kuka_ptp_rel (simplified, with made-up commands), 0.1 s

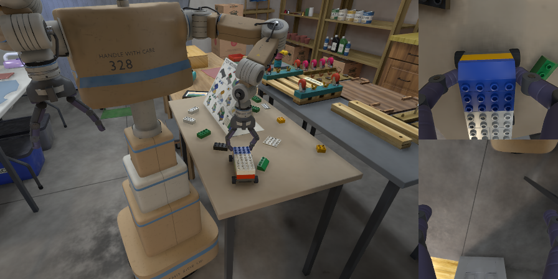R joints -42 144 58 126 -67 29 85, 319 -261 306, 0 0 -100, 0 100 0, 126, tips 0 -74 146, 0 74 147. L joints 85 41 -112 111 -67 -13 38, 326 278 66, 1 -1 -100, 50 87 -1, 56, tips 0 35 145, 0 -38 146. Torso joints 531. Base. Camera 934 -205 604, -73 41 -54, 50 86 -3

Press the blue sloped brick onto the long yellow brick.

L: PTP_REL {A1 0.20, A2 0.03, A3 0.10, A4 0.25, A5 -0.22, A6 0.12, A7 0.24}
L: GRIP(43.0)
L: SET_thumb({thumb_x 0.0, thumb_y 12.5, thumb_z 3.0})
L: SET_index({index_x 0.0, index_y -18.5, index_z 5.0})
